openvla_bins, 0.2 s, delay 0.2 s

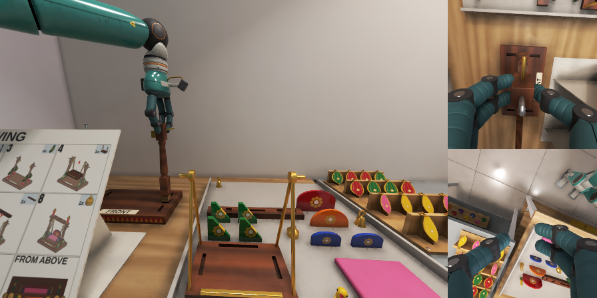R 463 -47 24, -1 98 21, -92 8 -39, 29, tips 0 -24 145, 12 23 146, -12 23 147. L -183 -61 432, -1 98 21, -5 21 -98, 18, tips 0 18 144, 12 -17 146, -12 -17 146. Base. Head 17 11. Camera 286, 0 -98 -20

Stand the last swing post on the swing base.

128 128 128 128 128 128 60 128 128 128 128 128 128 128 128 128 128 131 129 128 128 128 7 128 128 128 128 128 128 128 128 128 128 128 128 128 128
